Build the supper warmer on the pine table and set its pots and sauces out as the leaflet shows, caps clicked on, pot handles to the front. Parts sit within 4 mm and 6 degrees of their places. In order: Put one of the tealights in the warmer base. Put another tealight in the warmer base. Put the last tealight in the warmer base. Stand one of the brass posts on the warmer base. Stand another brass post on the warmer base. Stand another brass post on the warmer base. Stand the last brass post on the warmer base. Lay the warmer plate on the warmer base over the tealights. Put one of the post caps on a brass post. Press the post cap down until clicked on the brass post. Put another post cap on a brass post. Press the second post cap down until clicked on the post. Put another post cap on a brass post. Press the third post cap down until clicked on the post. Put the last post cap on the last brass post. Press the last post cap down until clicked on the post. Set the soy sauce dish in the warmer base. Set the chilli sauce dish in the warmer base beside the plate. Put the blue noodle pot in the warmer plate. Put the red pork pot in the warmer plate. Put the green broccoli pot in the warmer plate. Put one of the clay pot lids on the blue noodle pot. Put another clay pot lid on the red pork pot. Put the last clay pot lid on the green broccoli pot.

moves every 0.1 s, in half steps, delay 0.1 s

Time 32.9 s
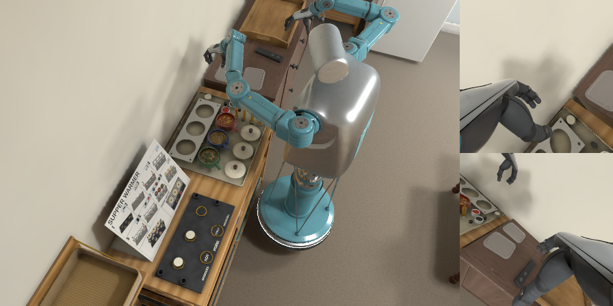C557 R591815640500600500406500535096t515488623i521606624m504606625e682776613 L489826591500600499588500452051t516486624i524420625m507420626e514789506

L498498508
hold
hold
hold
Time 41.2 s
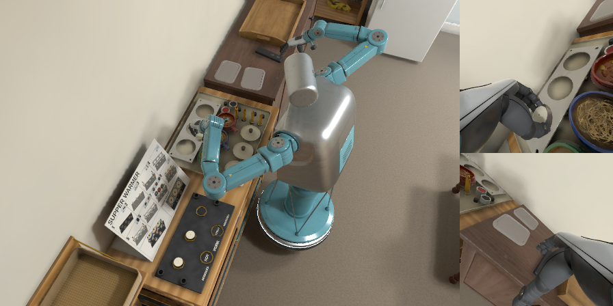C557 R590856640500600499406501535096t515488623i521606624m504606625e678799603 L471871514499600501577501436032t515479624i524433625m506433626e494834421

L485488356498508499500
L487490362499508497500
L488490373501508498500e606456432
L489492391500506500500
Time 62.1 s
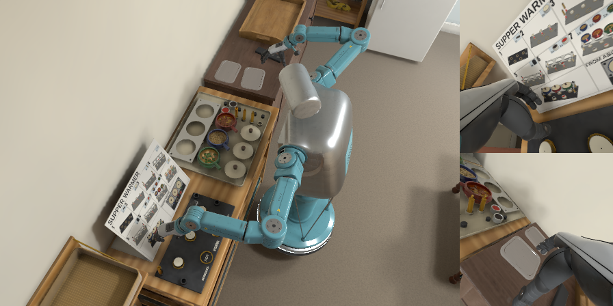C557 R564856626500600500401500517096t515488623i521606624m504606625e658799605 L449868389500600499600500505043t515482625i524425626m507424625e544819371

L547496632501528498500
L547494632501528498500
L547494632501526498500
L547494632503526499500
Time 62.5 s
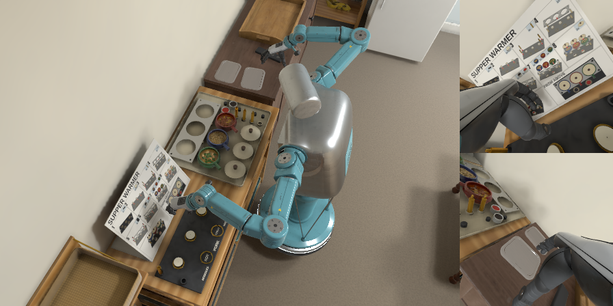C557 R565856626500600500401500517096t515488623i521606624m504606625e658799605 L458867416500600499599500485043t515482625i524425626m507424625e543819372

L547494632503526499500
L545494631501528498500
L545494631500528500500
L546494629500526500500e415534551
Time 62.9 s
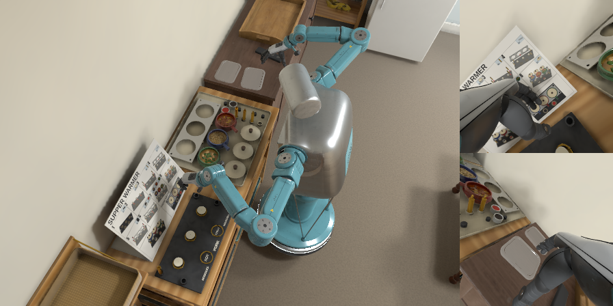C557 R565856626500600500401500517096t515488623i521606624m504606625e658799605 L468866443500600500594500467043t515482625i524425626m507424625e533824375

L546492629501526498500
L546492629501526498500
L548494630501526498500
L553494628502528501500
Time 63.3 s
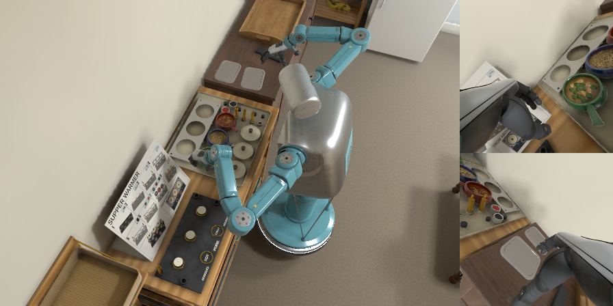C557 R565856626500600500401500517096t515488623i521606624m504606625e658800605 L477864470500600500587500450043t515482625i524425626m507424625e514832388

L559494624502528501500
L569494618500526500500e436510616
L577492615500526500500e446502622
L583492611500526500500e455500625
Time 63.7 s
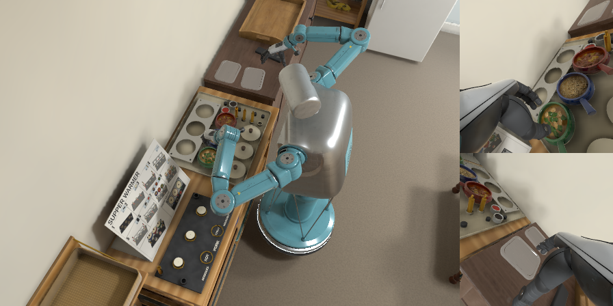C557 R564856626500600500401500517096t515488623i521606624m504606625e658800605 L489863496500600500575500434043t515482625i524425626m507424625e498836411

L587494608501526498500e467498628
L587494607501526498500
L587492607502526501500
L587492607502526501500
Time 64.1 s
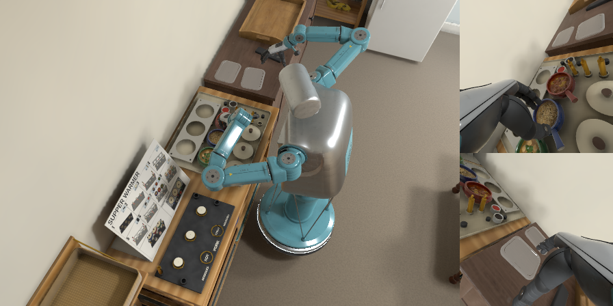C557 R564856626500600500401500517096t515488623i521606624m504606625e658799605 L507862519500600499562499421043t515482625i524425626m507424625e490835438

L587494607501526498500
L587500607501526498500
L585506603502526501500
L572524588502522501500e533502586
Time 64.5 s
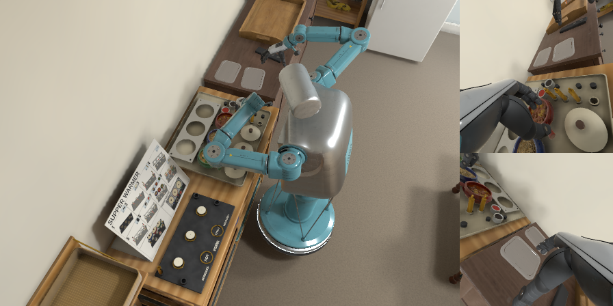C557 R564856626500600500401500517096t515488623i521606624m504606625e658799605 L525861542500600499546499411043t515482625i524425626m507424625e493834465

L557538568503516499500e526498558
L533546539503508499500e513492528
L514540517e502486505
L502524505e497490497
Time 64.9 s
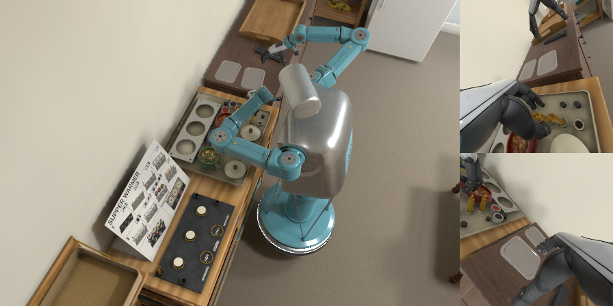C557 R565856626500600500401500517096t515488623i521606624m504606625e658799605 L537867557500600499535499406043t515482625i524425626m507424625e498833479

hold
L498502499
hold
hold
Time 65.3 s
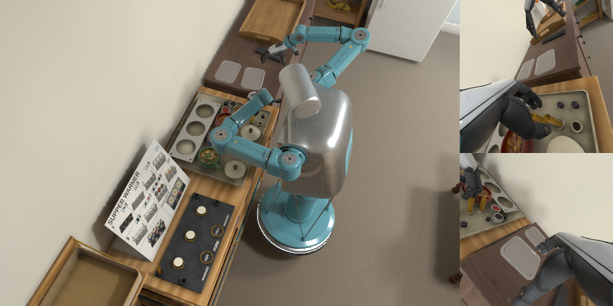C557 R564856626500600500401500517096t515488623i521606624m504606625e658799605 L537870557500600500535500406043t515482625i524425626m507424625e498832479

hold
hold
L499500497
hold
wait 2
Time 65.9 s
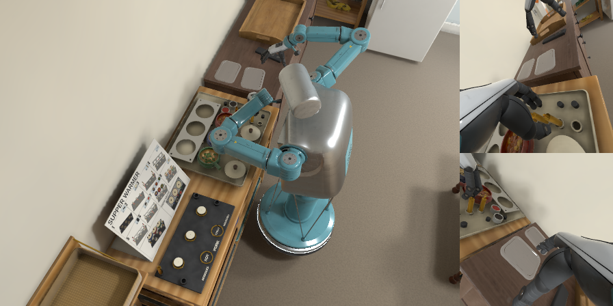C557 R565856626500600500401500517096t515488623i521606624m504606625e658799605 L537870557500600500535500406043t515482625i524425626m507424625e498832478

L501508503t500493500i500507500m500505500e500496500
L500520504e500496500
L498538504i500507500m500505500e501510498
L497556501t500495500i500508500m500505500e500528496
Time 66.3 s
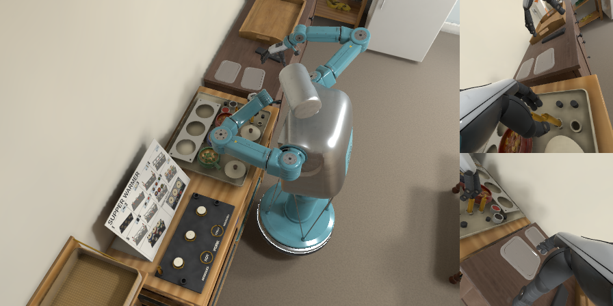C557 R565856626500600500401500517096t515488623i521606624m504606625e658799605 L537873557500600500535500406032t515477625i524430626m507428625e498831479

L500564500t500495500i500507500m500505500e503536495
L500562500t500495500i500508499m500505500e503534495
L502546501t500495500i500508499m500505500
L500530500t500495500i500507500m500505500
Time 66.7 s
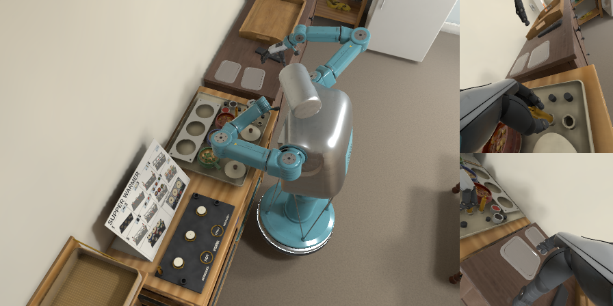C557 R565856626500600500401500517096t515488623i521606624m504606625e658799605 L537886557500600500535500406020t515471625i524439626m507434625e498837478

Lt500495500m500505500
L501504498t500495500i499506500m500505500
Lt500494500m500506500
Lt500499500i499502499m500506500
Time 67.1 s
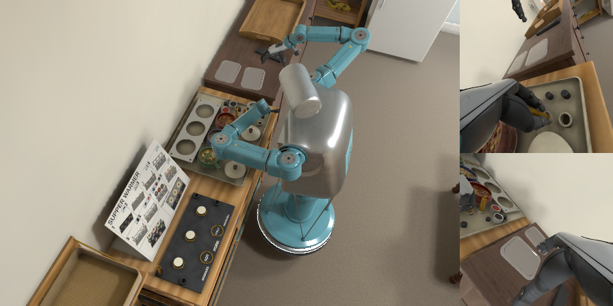C557 R565856626500600500401500517096t515488623i521606624m504606625e658799605 L537888557500600500535500406010t515467625i524445626m507440626e498840477

Lt500494498i499504498m499502499
Lt501489496i499505498m499503498
Lt501486495i499506498m499503497
Lt501490497i499505499
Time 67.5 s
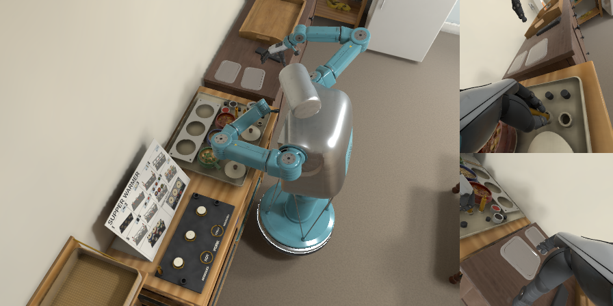C557 R564856626500600500401500517096t515488623i521606624m504606625e658799605 L537888557500600500535500406008t515466625i524446626m506441626e498840477

Lt501492498
Li499505498
Lm500505498
hold
